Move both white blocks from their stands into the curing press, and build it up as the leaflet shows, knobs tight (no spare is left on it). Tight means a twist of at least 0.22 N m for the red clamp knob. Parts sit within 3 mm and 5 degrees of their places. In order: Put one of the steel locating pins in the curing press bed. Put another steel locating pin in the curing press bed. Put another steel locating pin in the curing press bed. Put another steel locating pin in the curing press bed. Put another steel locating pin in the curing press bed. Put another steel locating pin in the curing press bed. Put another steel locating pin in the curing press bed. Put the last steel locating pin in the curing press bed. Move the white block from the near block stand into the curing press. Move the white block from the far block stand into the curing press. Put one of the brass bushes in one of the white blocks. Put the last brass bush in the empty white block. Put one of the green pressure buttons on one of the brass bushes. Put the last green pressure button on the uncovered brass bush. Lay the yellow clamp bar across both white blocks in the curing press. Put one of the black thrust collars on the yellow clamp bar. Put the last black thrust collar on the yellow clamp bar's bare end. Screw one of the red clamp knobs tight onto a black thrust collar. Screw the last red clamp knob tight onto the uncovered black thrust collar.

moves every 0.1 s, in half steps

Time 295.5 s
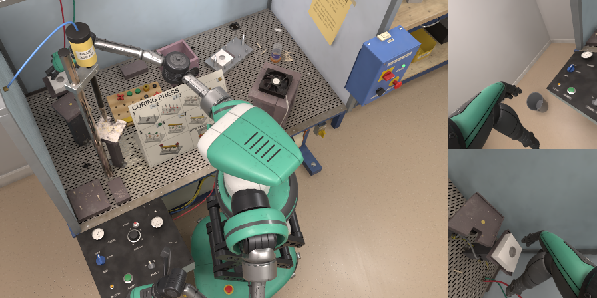C559 R352861545477589540414500449095t515492624i524602625m506601625r490540566l479539560e465832530 L450876330499600500598501518096t515512623i521394624m504394625r487393622l472396602e537879308

R452512482
R469514491
R483518494
R494514500
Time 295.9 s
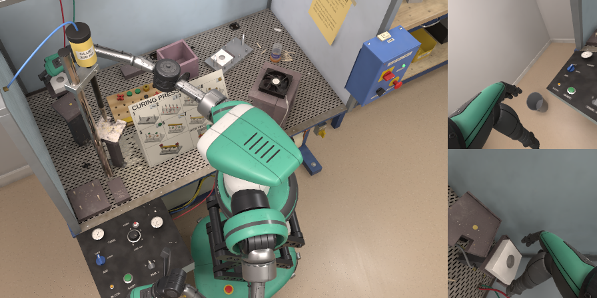C559 R346864543477589540414500449095t515492624i524602625m506601625r490540566l479539560e458832521 L450876330499600500598501518096t515512623i521394624m504394625r487393622l472396602e536880308

hold
R500500500
hold
hold
R499514504
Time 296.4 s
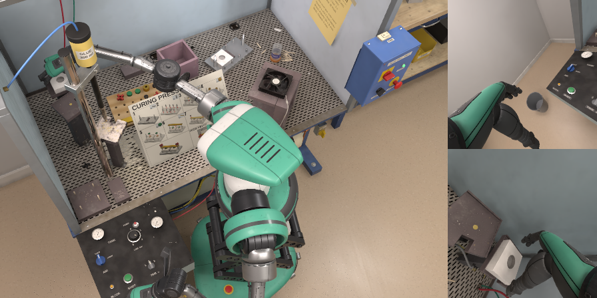C559 R346864543476588540414500449095t515492624i524602625m506601625r490540566l479539560e457832521 L450876330499600500598501518096t515512623i521394624m504394625r487393622l472396602e536880308

R498528510500498503500
R498534507
R501528504
R500522500
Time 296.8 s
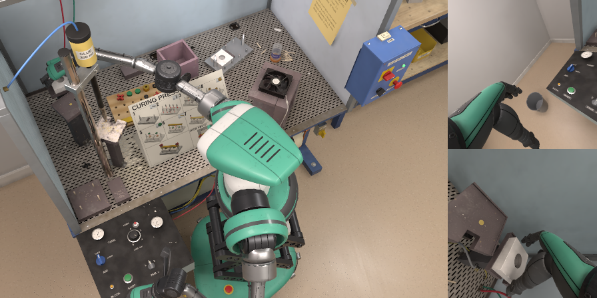C559 R346871544475588540414499448095t515492624i524602625m506601625r490540566l479539560e458835522 L450876330499600500598501518096t515512623i521394624m504394625r487393622l472396602e536880308

R500520500
R500516497
R500510500
R501504501
